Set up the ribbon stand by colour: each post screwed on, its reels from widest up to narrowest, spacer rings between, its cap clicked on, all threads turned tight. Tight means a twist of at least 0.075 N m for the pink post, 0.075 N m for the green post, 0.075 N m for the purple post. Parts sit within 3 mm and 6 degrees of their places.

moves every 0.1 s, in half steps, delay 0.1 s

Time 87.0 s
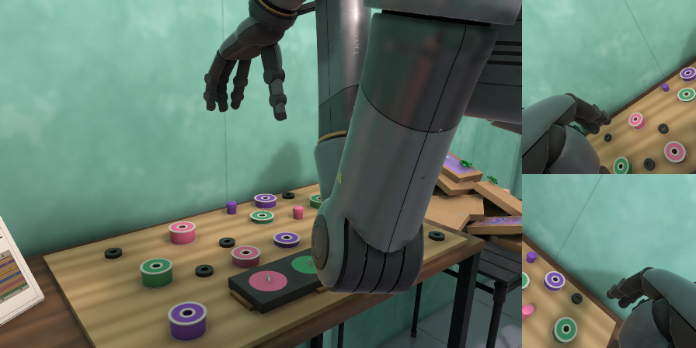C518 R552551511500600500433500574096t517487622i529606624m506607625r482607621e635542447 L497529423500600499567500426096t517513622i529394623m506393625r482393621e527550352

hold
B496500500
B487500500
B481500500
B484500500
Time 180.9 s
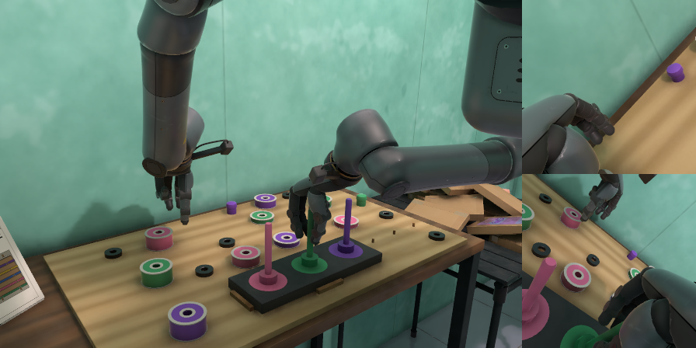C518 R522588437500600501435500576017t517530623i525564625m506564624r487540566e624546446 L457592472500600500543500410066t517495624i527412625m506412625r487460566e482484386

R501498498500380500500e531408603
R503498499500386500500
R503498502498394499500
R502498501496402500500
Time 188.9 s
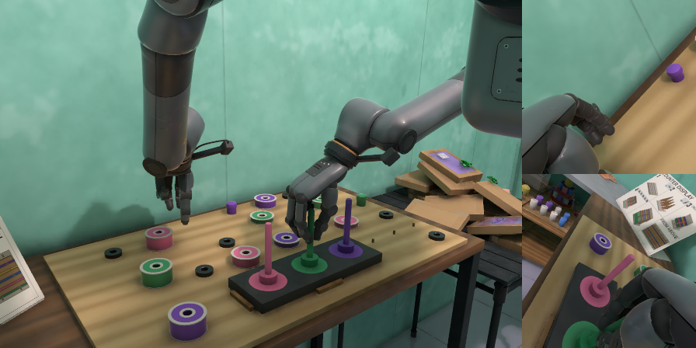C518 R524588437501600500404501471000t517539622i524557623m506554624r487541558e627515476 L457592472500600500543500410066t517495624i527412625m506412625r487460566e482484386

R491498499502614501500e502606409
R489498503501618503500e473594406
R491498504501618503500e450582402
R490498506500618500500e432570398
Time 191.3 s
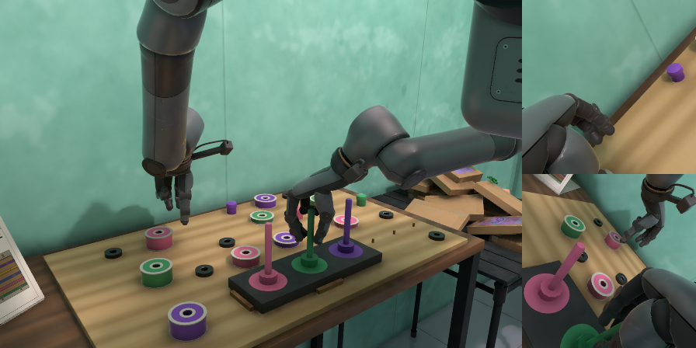C518 R523588437501600501409500540017t517530624i525563625m506564625r487540566e630536459 L457592472500600500543500410066t517495624i527412625m506412625r487460566e482484386

R503500502498392499500
R500498500497402501500
R499498502497418501500
R500498504498430499500
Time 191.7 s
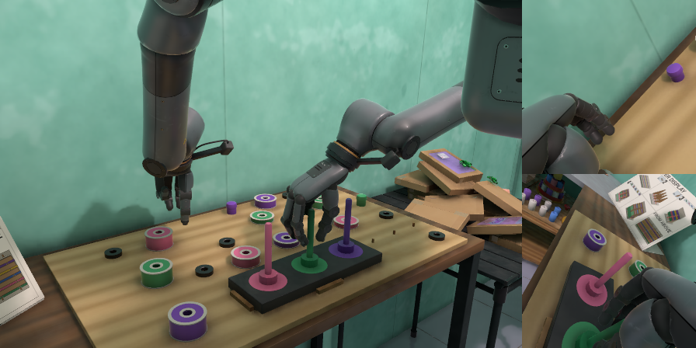C518 R524588437500600501408500462017t517530624i525564625m506564625r487540566e625513477 L457592472500600500543500410066t517495624i527412625m506412625r487460566e482484386

R500498504499432497500t500504500i500497500m500498500
R500498504499430497500t500507500i499495500m500495500
R499498502499428497500i499494500m500495500e456504493
R499498497498426499500t500507500i500498500m500495500
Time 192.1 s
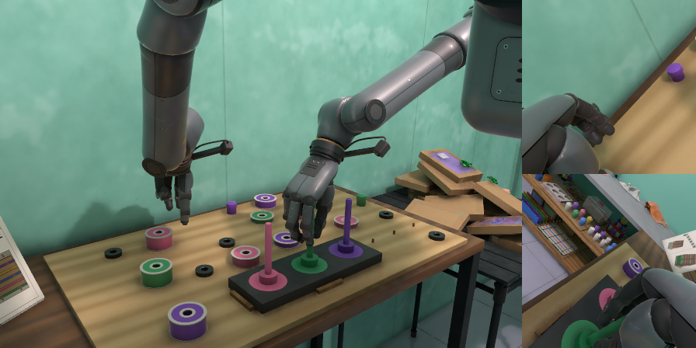C518 R524588438500600501439501421012t517533624i525562625m506562625r487540566e610496482 L457592472500600500543500410066t517495624i527412625m506412625r487460566e482483386

R503498499498412499500t500506499i500500499m500495500
R500498500498396499500t500501499m500495500
R498498499499420497500t501509497i499494499m500496498
R501498498499466497500t502521492i499488497m500491495r500500497
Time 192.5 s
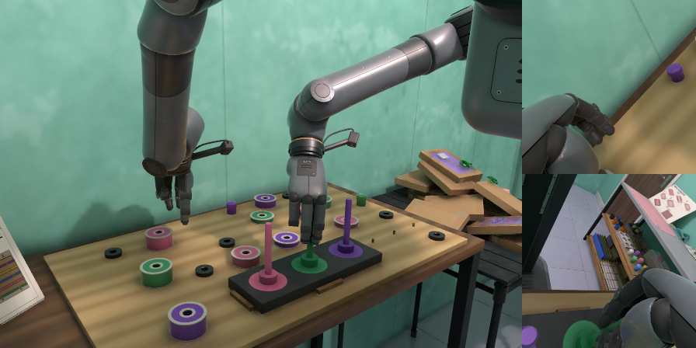C518 R524588438499600500501500400004t517538624i525560624m506557625r487540566e598502478 L457592472500600500543500410066t517495624i527412625m506412625r487460566e482483386

Rt503532485i499483494m500488492
Rt503532484m500487493r500500497
Rt504532484i499484494m500487493r500500497
R502498497502536501500r500500497
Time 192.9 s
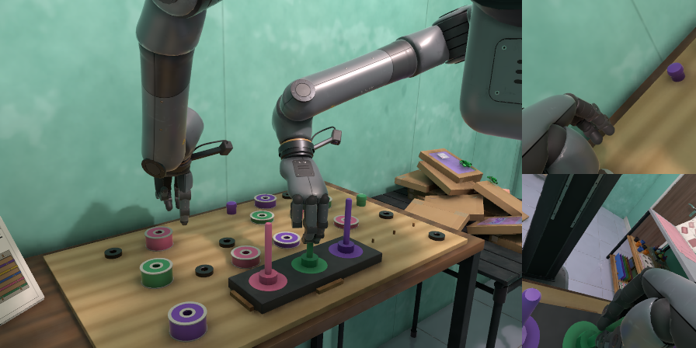C518 R523588438499600499516500401000t517540623i524557624m506556624r487540564e594503476 L456592472500600500543500410066t517495624i527412625m506412625r487460566e482484386

R502498497503582499500i499484493m500486492r500500497e570488527
R502498497500598500500r500500497
R501500498499592502500e564478521
R499500497499584502500r500501498e557486514
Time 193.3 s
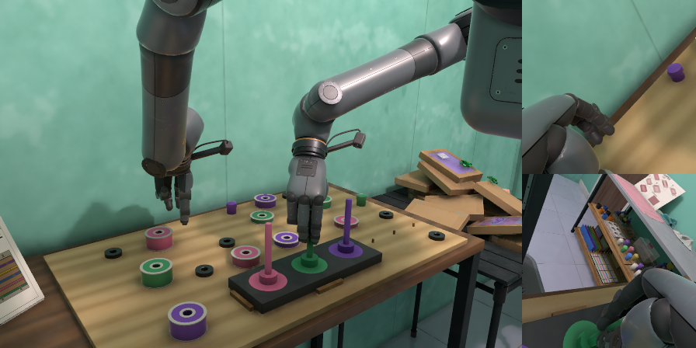C518 R524588438500600501469501405000t516540623i524557624m506556624r487540560e606501480 L457592472500600500543500410066t517495624i527412625m506412625r487460566e482484386

R498498496500580500500e563518502
R497498498499576502500
R495498497499576502500r500501498e570578471
R495498497501582503500
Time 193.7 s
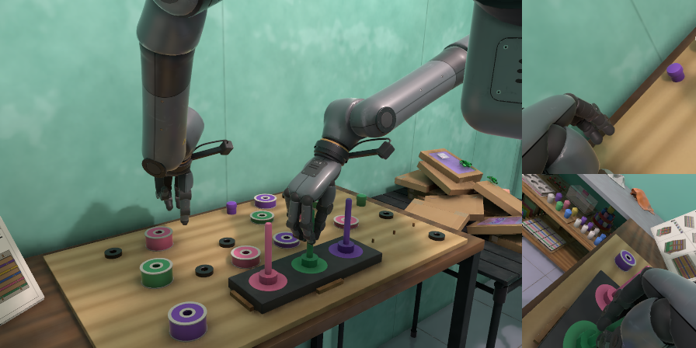C518 R524588438501600501420501440000t516540623i524557624m506556624r487541558e619504481 L457592472500600500543500410066t517495624i527412625m506412625r487460566e482484386

R494498499501594503500
R491498499501604503500
R490498501502612501500e509606408
R491498504500616500500e479596405
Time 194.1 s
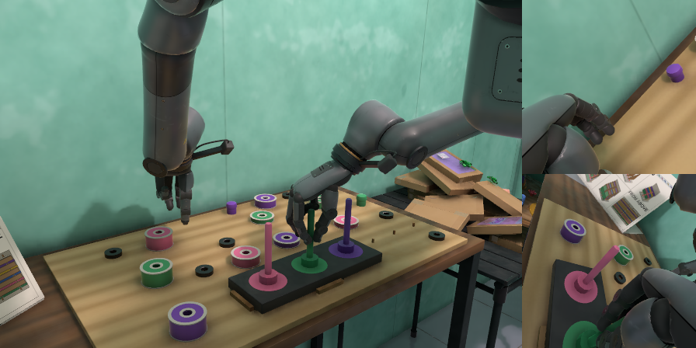C518 R524588437501600500400501504000t516539624i524556624m506556624r486542556e632528467 L457592472500600500543500410066t517495624i527412625m506412625r487460566e482484386

R490498506499618502500e456584401
R490498506502618501500e435570396
R491498508502618501500m500488493r500501500e419554396
R491498508500618500500e408534408
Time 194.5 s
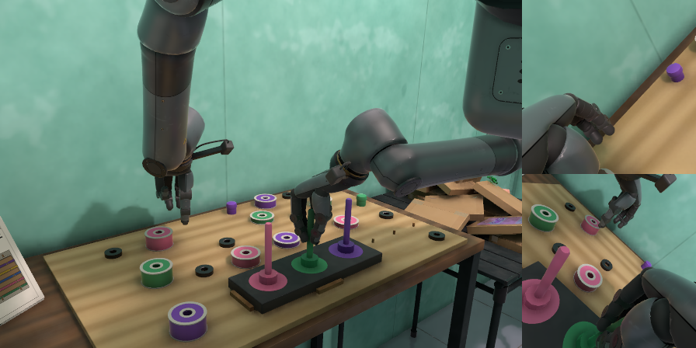C518 R523588436501600500439501579000t516539624i524556624m506555624r486542556e624546445 L457591472500600500543500410066t517495624i527412625m506412625r487460566e482483386

R492498509500618500500e402516414
R493498508503598499500t503519493i499492497m500493497e420504426
R496498507503554499500t501502500i500499500m500499500r500499500
R496498507500518500500t501499500i500501500m500501500
